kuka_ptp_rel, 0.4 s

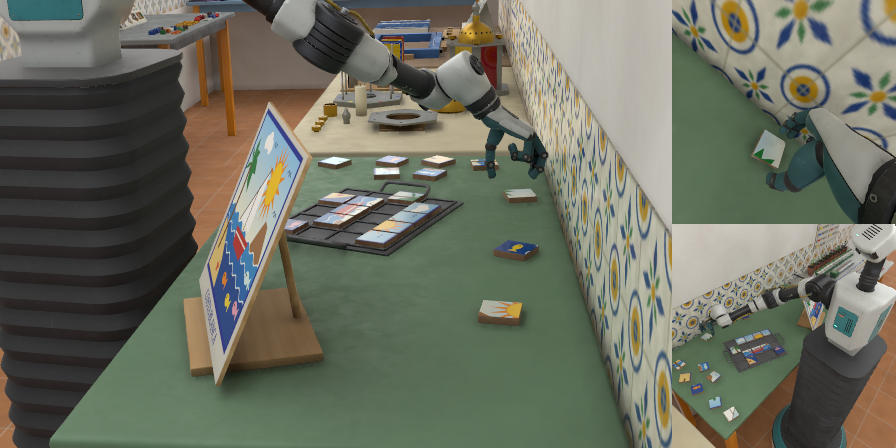R joints -7 56 60 26 -47 70, 279 -752 858, 0 2 -100, 25 -97 -2, 64, tips 15 7 124, 24 87 126, 6 86 125, -10 40 66, -21 39 60. Torso joints 451. Base. Camera -1534 -872 1341, 92 24 -31, 24 -97 -4

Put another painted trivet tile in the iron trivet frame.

PTP_REL {A1 5.19, A2 -2.33, A3 -6.32, A4 -1.65, A5 2.71, A6 -5.05}
GRIP(64.3)
